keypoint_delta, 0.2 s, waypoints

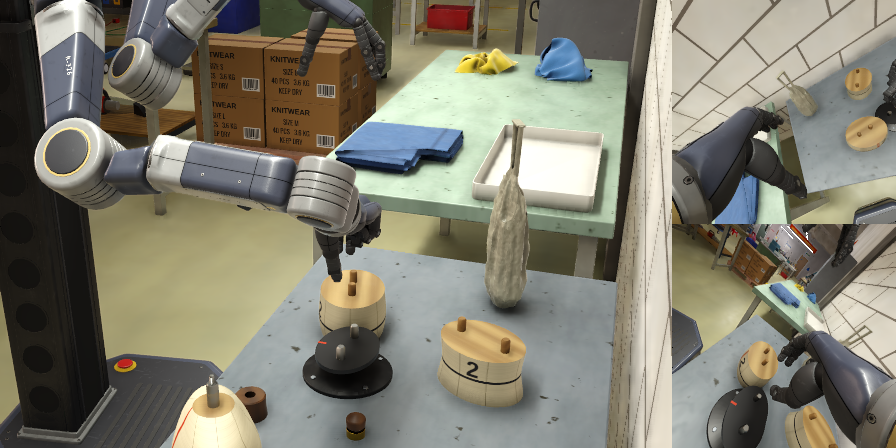R 6 489 1032, 6 95 30, 21 -31 93, 39, tips 15 20 125, 24 74 125, 7 74 125, -10 40 66, -21 39 59. L 5 289 1305, 0 100 0, -99 0 16, 96, tips 15 12 123, 21 -106 124, 4 -106 125, -13 -107 122, -28 -104 102. Base. Camera 659, 0 39 92, 100 0 0

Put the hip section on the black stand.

R500501500500499504498502496t500500500i500499500m500499500l500500501 L500500499500500501500500500 B497487464
